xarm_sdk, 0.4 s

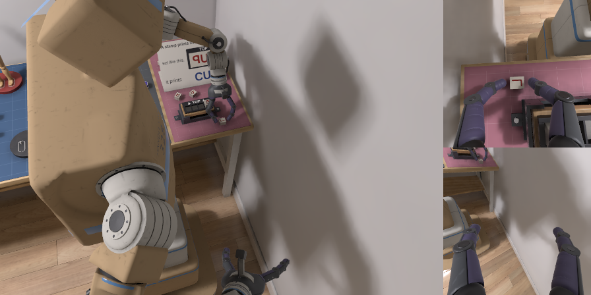R 254 -319 259, 55 53 -64, 82 -51 27, 126, tips 0 -74 146, 0 74 147. L 378 282 28, -1 -48 -88, -100 2 0, 38, tips 0 27 146, 0 -27 146. Base. Camera 57 -499 1090, 22 51 -83, 95 -30 6
right.set_servo_cartesian([254.4, -319.2, 258.6, 157.1, -45.6, 74.8])
right.set_gripper_position(850)
right.move_thumb(0.0, -74.4, 146.1)
right.move_index(0.0, 73.6, 146.7)
left.set_servo_cartesian([377.9, 282.5, 28.3, 179.8, -28.7, -90.9])
left.set_gripper_position(255)
left.move_thumb(0.0, 27.3, 145.7)
left.move_index(0.0, -27.1, 146.1)
base.move(0.0, 0.0, 0.0)

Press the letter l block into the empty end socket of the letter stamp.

right.set_servo_cartesian([254.2, -319.3, 258.6, 157.0, -45.6, 74.8])
left.set_servo_cartesian([378.0, 282.4, 23.9, 179.9, -28.7, -90.9])
left.set_gripper_position(173)
left.move_thumb(0.0, 20.3, 145.7)
left.move_index(0.0, -20.6, 146.1)
base.move(0.1, 0.0, 0.0)
